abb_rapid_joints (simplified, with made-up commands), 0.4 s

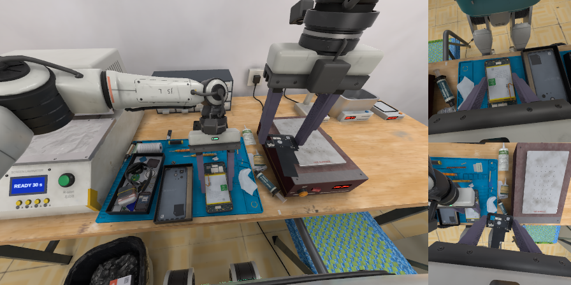R joints 147 39 -120 113 -48 85 69, 359 -170 205, 0 0 -100, -15 -99 0, 70. L joints 100 4 -106 77 -50 87 -112, 349 -32 28, -47 -1 -88, -2 100 0, 66. Torso joints 196. Base. Head -5 46. Camera 150 -7 417, 70 -6 -72, -9 -100 0
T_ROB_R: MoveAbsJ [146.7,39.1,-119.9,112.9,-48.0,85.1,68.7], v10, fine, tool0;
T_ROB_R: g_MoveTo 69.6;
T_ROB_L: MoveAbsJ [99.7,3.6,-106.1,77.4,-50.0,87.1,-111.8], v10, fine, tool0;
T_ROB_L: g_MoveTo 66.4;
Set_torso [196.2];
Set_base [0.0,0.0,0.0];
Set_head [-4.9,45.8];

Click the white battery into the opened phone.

T_ROB_R: g_MoveTo 66.5;
T_ROB_L: MoveAbsJ [99.6,3.6,-106.2,77.4,-50.1,87.0,-111.9], v10, fine, tool0;
T_ROB_L: g_MoveTo 81.4;
Set_base [-0.1,0.0,0.0];
